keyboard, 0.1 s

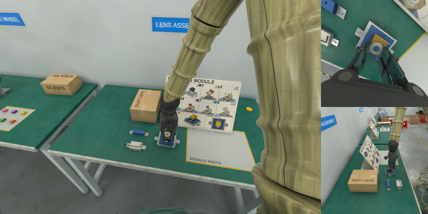R 39 601 470, 0 100 0, 99 0 11, 33. Base. Camera 667, 0 65 76, 100 0 0

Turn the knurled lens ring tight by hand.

> a2 e9 x33
